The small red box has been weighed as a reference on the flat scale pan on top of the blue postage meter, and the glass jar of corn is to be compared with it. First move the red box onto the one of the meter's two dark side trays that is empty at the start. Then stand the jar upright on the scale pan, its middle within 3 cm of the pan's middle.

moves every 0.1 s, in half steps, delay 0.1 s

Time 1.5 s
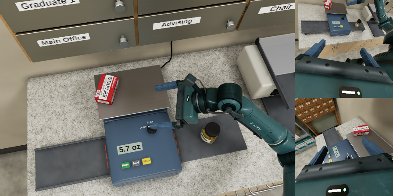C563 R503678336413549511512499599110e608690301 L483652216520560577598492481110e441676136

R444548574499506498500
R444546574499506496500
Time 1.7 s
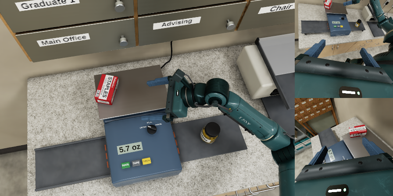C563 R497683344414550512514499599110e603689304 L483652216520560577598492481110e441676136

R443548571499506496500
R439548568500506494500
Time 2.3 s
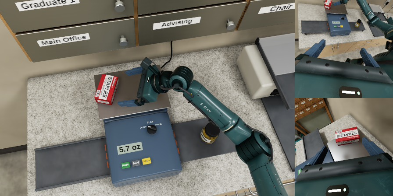C563 R477699362417554515518500598110e577692306 L483652216520560577598492481110e441676136

R472526511
hold
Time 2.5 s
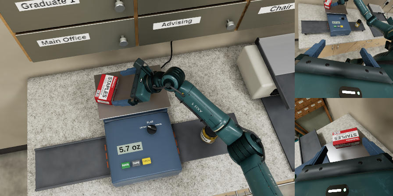C563 R474703363417554515518500598110e573693306 L483652216520560577598492481110e441676136

R499500502
hold
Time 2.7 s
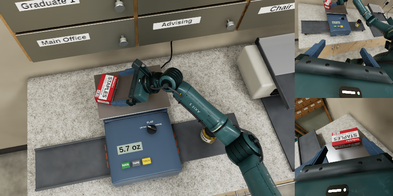C563 R474703363417554515518500598110e573693306 L483652216520560577598492481110e441676136

hold
R500498500
R499500502
R494504507500502500500
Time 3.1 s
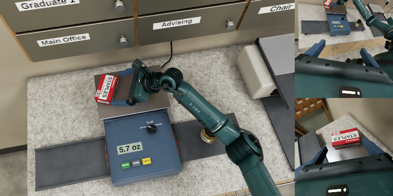C563 R474703363417554516518500598110e573693306 L483652216520560577598492481110e441676136

R485512510
R470520510500502500500
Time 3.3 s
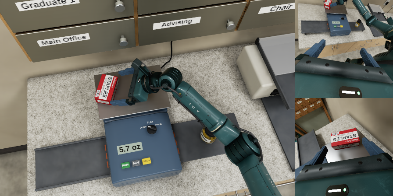C563 R472704364417554516519500598110e571693306 L483652216520560577598492481110e441676136

R457530511
R454532510
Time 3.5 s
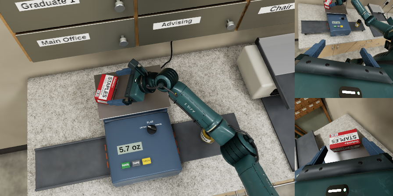C563 R468707365417554516520500598110e567692305 L483652216520560577598492481110e441676136

R456532508
R463526506
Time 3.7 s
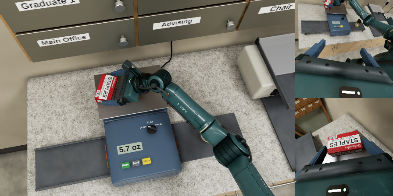C563 R462711366417554516519500598110e561692304 L483652216520560577598492481110e441676136

R474518505
R487508503
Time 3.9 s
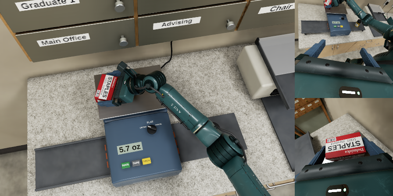C563 R460712367417554516520500598110e557691303 L483652216520560577598492481110e441676136

hold
hold
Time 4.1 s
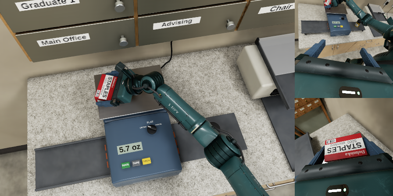C563 R459712367417554517520500598110e557691303 L483652216520560577598492481110e441676136

R500500500500500500460
R500500500500500500460
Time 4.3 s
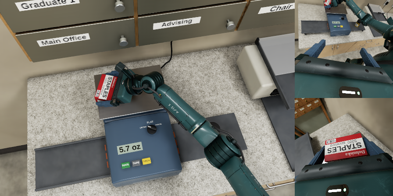C563 R460712367417554517520500598105e557691303 L483652216520560577598492481110e441676136

R500500500500500500460
R500500500500500500460
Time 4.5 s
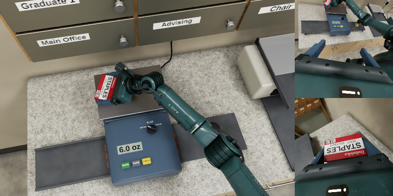C563 R459712367417554517520500598100e557691303 L483652216520560577598492481110e441676136

R500500500500500500490
R500500500500500500490
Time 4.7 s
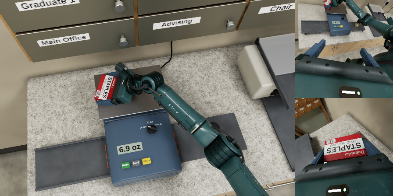C563 R459712367417554517520500598100e556691303 L483652216520560577598492481110e441676136

R500500500500500500490
hold
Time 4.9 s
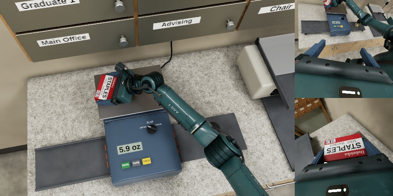C563 R459712367417554517520500598100e556691303 L483652216520560577598492481110e441676136

hold
hold
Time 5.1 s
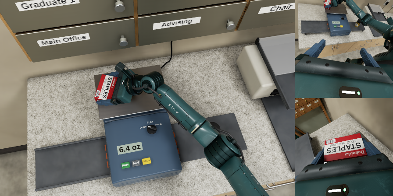C563 R459712367417554517520500598100e556691303 L483652216520560577598492481110e441676136

hold
R502482499
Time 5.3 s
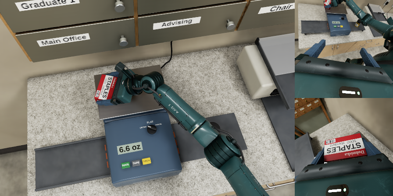C563 R460712367418554517520500598100e556691303 L483652216520560577598492481110e441676136

R504464495500502500500
R496450478500508500500e516506502
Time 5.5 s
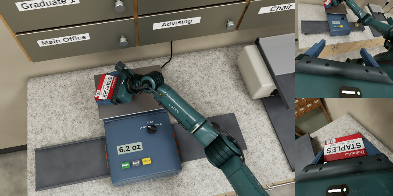C563 R460708366418554518521500598100e558690304 L483653216520560577598492481110e441676136

R484450454500514500500
R471462432500520500500
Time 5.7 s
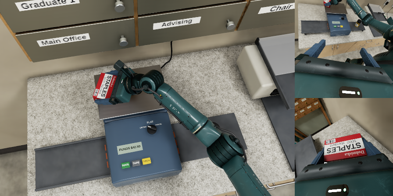C563 R458703360419555523527500596100e560692304 L483652216520560577598492481110e441676136

R461478418499524502500
R454490412499528502500
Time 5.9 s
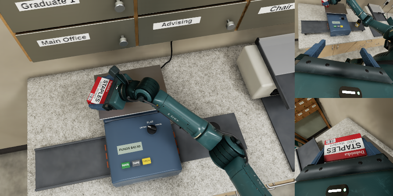C563 R455702354421554528533500594100e561694303 L483652216520560577598492481110e441676136

R452496412499528502500e469534470
R454498412500528500500e456532463
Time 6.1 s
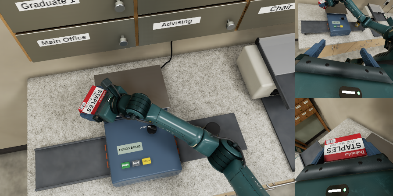C563 R449701342425554538545500589100e558698300 L483653216520560577598492481110e441676137

R456498413500528500500
R460496420501526502500
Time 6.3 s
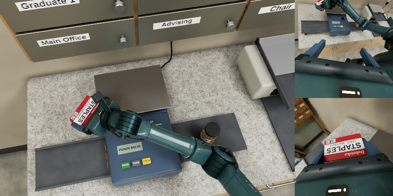C563 R445701335428554543552500586100e552701296 L483652216520560577598492481110e441676136

R462496427502522501500e462482494
R464500430500522500500e473438528
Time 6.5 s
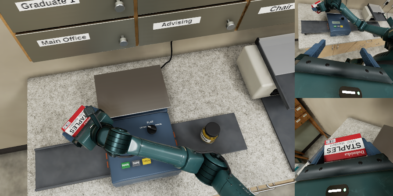C563 R441701327432554549559500581100e548700294 L483652216520560577598492481110e441676136

R466508430500522500500e467416534
R469524433500522500500e456422517
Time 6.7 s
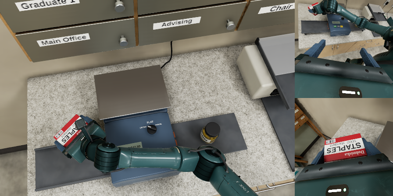C563 R436703318437554556567500575100e545691297 L483653216520560577598492481110e441676136

R470546437500520500500e449438498
R476566445498518501500e449462483
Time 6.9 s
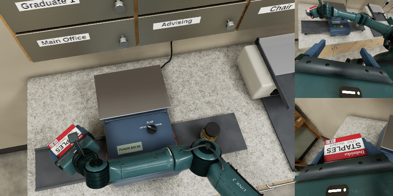C563 R433708311442554561572500570100e539685297 L483652216520560577598492481110e441676136

R485576465498512501500e465480484
R494574484e480490490
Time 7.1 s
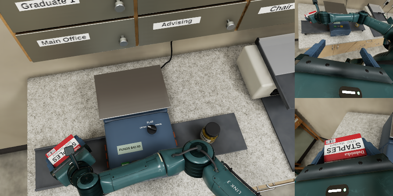C563 R432716308444554563575500567100e535682295 L483653216520560577598492481110e441676136

R499562496500500500500e491500493
R501546498e493498496
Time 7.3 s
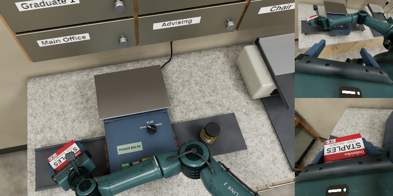C563 R432721308444554563575500567100e534682295 L483652216520560577598492481110e441676136

R501524498
hold
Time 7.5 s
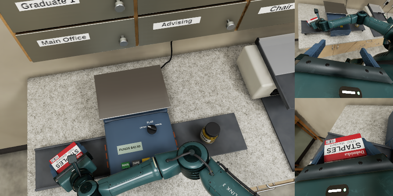C563 R431725308444554563575500567100e533682295 L483653216520560577598492481110e441676136

hold
R501512498
R501522498501500498500e495502495
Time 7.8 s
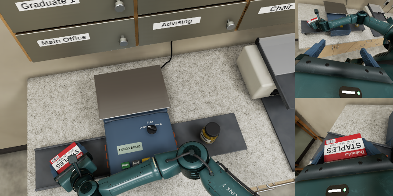C563 R432725308444554562574501567100e533682294 L483652216520560577598492481110e441676136

R501526498e493500494
R502520501e495500496
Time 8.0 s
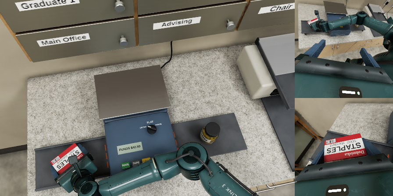C563 R431728308444554563574500567100e533682294 L483652216520560577598492481110e441676136

R502518499e496498499
R501512498
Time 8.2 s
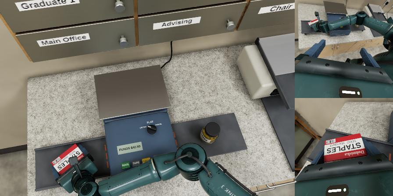C563 R432730308444554563575500567100e532682294 L483653216520560577598492481110e441676136

hold
hold
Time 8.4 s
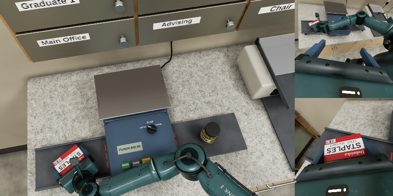C563 R432731308444554563574500567100e532682293 L483652216520560577598492481110e441676136

hold
R500500500500500500510
hold
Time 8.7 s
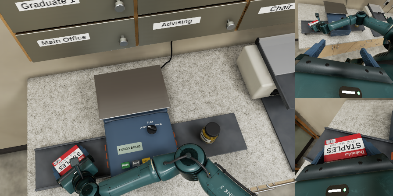C563 R432731308444554563574500567100e532682293 L483652216520560577598492481110e441676136

R500500500
hold
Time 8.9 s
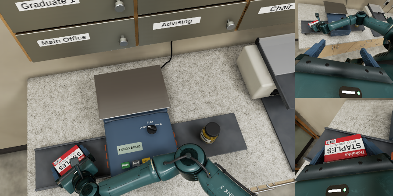C563 R432731308444554563574500567110e532682293 L483652216520560577598492481110e441676136

hold
hold
R500480500e498480506
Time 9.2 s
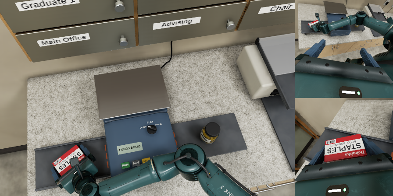C563 R432731308444554563574500567110e532682293 L483652216520560577598492481110e441676136

R500456500e496456513
R502430501e493436517
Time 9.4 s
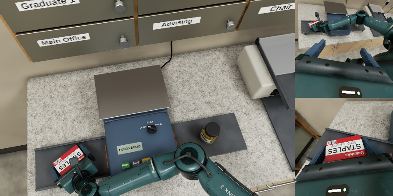C563 R432727308444554563574500567110e532678295 L483652216520560577598492481110e441676136

R507420498e501438519
R527418499500502500500e525444530
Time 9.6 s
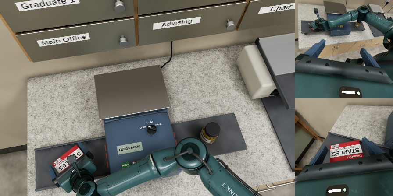C563 R432718307444554563574500567110e532671297 L483652216520560577598492481110e441676136

R553430503
R580452510498500499500
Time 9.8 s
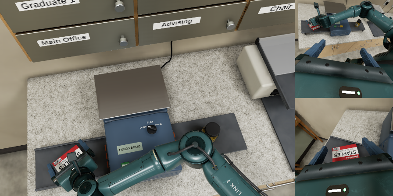C563 R438711307444554563575500566110e536666301 L483653216520560577598492481110e441676137

R598476515498500499500
R609492518
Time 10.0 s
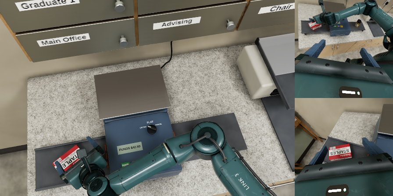C563 R448707309444555562575500567110e545665306 L483652216520560577598492481110e441676136

R609498520499502498500
R611502521e599490532
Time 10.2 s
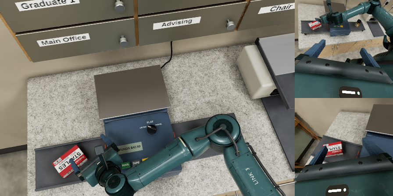C563 R459707311445555563575500566110e555664310 L483652216520560577598492481110e441676136

R611502521499500498500e603488525
R611502521498500499500
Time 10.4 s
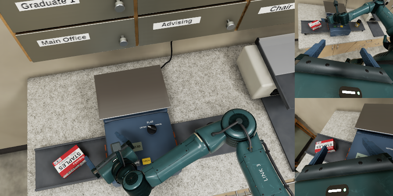C563 R474707313445556562575500566110e566663313 L483652216520560577598492481110e441676136

R611502521498500499500
R611502519
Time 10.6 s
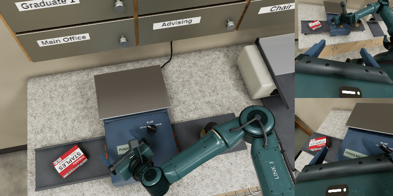C563 R485707315445556562575500567110e578662314 L483652216520560577598492481110e441676136

R611502519499500498500
R609502518
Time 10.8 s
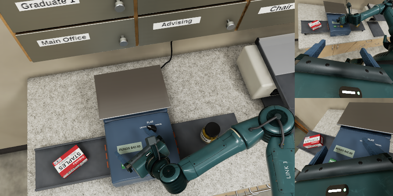C563 R494707317445556562575500567110e591662313 L483652216520560577598492481110e441676136

R609500520499500498500
R609500520
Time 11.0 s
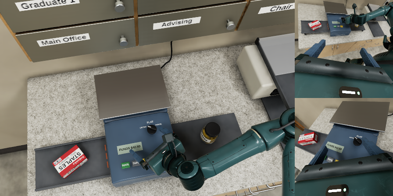C563 R505707319445557561574500567110e605661310 L483652216520560577598492481110e441676136

R609500520499502498500
R611502519
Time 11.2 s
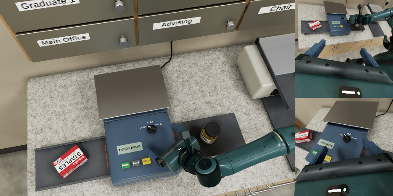C563 R517707321446558561575500566110e618659304 L483652216520560577598492481110e441676136

R611500519498500499500e621484409
R609502520498500499500e614482397
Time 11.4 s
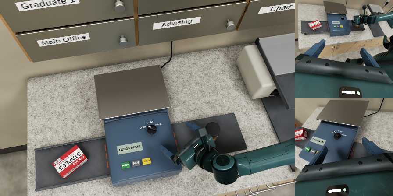C563 R529707323446558561575500566110e631657295 L483652216520560577598492481110e441676136

R609500520498500499500e598478388
R607504520497500497500e581470390
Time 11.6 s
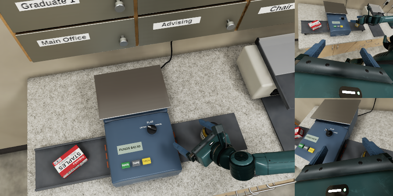C563 R540708325446558561575500567110e642655283 L483652216520560577598492481110e441676136

R601504518e560462398
R581510516e538474423
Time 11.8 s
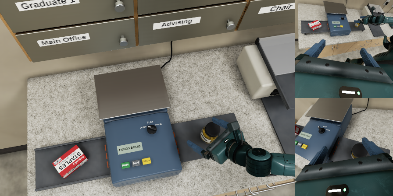C563 R553708327446559560575500567110e648652272 L483652216520560577598492481110e441676136

R554512513e522492450
R527510508e511506474
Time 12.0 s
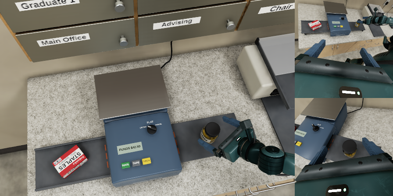C563 R557709328446559560575500567110e651650266 L483652216520560577598492481110e441676136

hold
hold
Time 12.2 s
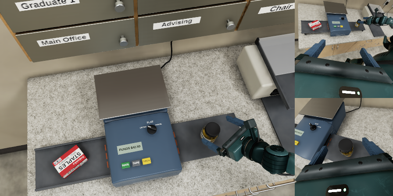C563 R558710328446559560575500567110e651651265 L483652216520560577598492481110e441676136

hold
R500500500
R499504502
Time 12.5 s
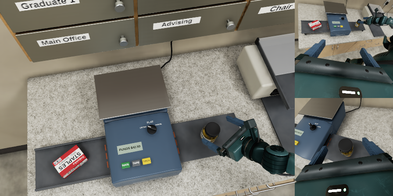C563 R558710328447559560575500566110e651651265 L483652216520560577598492481110e441676136

R496520505e498526508
R491540510498500499494e498546516
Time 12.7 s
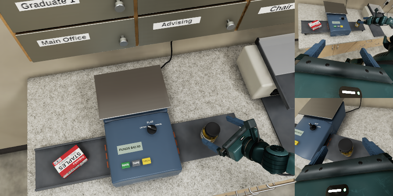C563 R558711329447559560575500566110e651653266 L483652216520560577598492481110e441676136

R487556515e493566517
R487562517501500498492e493564519
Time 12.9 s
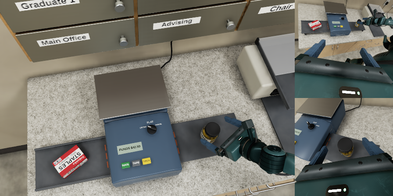C563 R557715330447560560575500566104e651660268 L483652216520560577598492481110e441676136

R488558513e488550520
R489550509500498500496e487540515
